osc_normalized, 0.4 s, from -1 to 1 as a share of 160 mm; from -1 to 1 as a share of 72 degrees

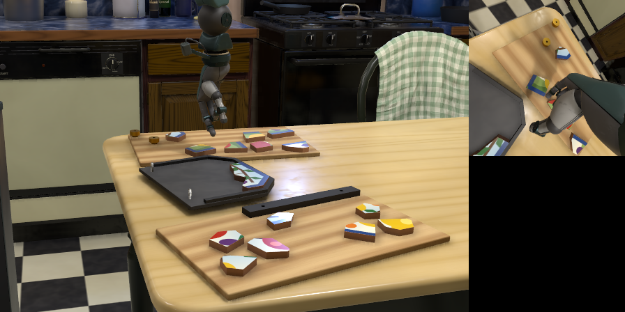R 384 295 833, 29 -52 -81, -32 74 -59, 42, tips 15 8 125, 15 86 125, 6 44 74. Base. Camera 409 -1138 1198, 1 96 -29, 100 0 2

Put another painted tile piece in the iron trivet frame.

[-0.172, 0.239, 0.005, 0.151, -0.052, -0.325, 0.13, 0.000, 0.000, 0.000, 0.000, 0.000, 0.000, 0.000, 0.000, 0.000, 0.000, 0.000, 0.000]
